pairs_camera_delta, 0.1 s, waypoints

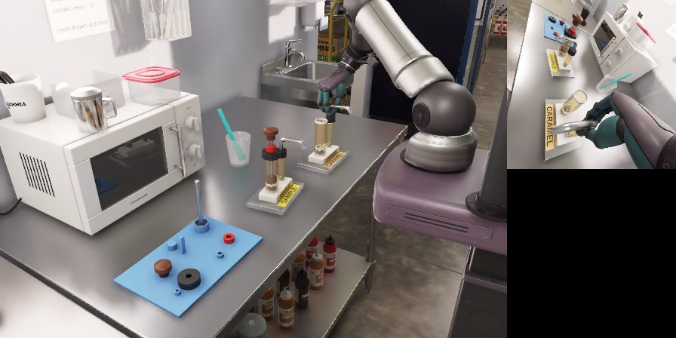R 257 -192 1425, 3 89 45, -95 17 -27, 3, tips 15 38 124, 24 56 126, 5 55 124, -10 43 56, -22 42 51. Base. Camera 660, -3 -89 -46

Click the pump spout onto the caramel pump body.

position x=+0 y=+13 z=+7 rotation rx=+0.0 ry=-0.4 rz=-0.2 grip=-3 thumb thumb_x=+3 thumb_y=+15 thumb_z=-6 index index_x=-3 index_y=-12 index_z=-5 middle middle_x=+0 middle_y=-5 middle_z=-3 ring ring_x=+0 ring_y=-1 ring_z=+0 little little_x=+0 little_y=+0 little_z=+0 | base forward=+0 left=+1 turn_left=+0.0
